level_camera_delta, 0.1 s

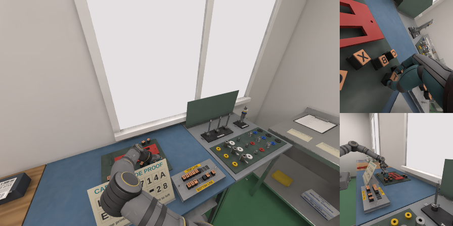R -82 703 505, 10 99 -14, 81 0 59, 8, tips 13 24 104, 13 53 105, 6 36 60. Base. Head -26 31. Camera 741, 0 52 85, 100 0 0

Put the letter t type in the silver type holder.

R500498500500500500492t502515495i502486495m500500498 B500500500
